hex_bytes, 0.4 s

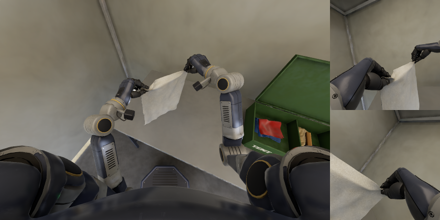R 112 359 480, -30 76 57, -35 -65 68, 0, tips 13 42 125, 22 48 125, 4 51 126, -12 47 122, -28 48 110. L -89 362 348, 54 62 57, 7 64 -76, 0, tips 16 -42 125, 25 -50 126, 4 -49 126, -12 -47 122, -28 -49 109. Base. Head 0 57. Camera 803, 0 84 54, 100 0 0

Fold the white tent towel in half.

7ED7F98007FB805804FFF80080080080080080080080080080080080080080080080E80080D800800800FFF80080080080080080080080080080080080080080080061224BB1B800800
